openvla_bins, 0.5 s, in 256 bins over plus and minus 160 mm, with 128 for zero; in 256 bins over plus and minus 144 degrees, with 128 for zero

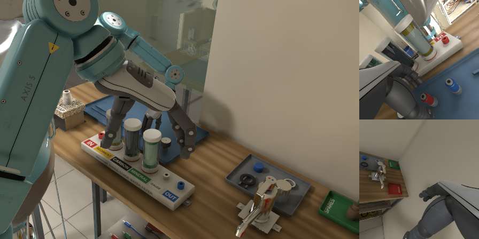R -51 37 503, -10 84 53, 99 7 7, 96, tips 15 -12 123, 21 106 124, 4 106 125. L -102 43 1244, -11 84 53, 47 -43 77, 56, tips 16 -11 125, 24 -82 125, 6 -82 125. Base. Camera 771, 10 -84 -53

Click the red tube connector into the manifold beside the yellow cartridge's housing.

128 128 128 128 128 128 255 128 128 128 128 128 128 128 128 128 127 137 133 128 128 128 109 128 123 128 128 135 128 128 135 128 128 128 128
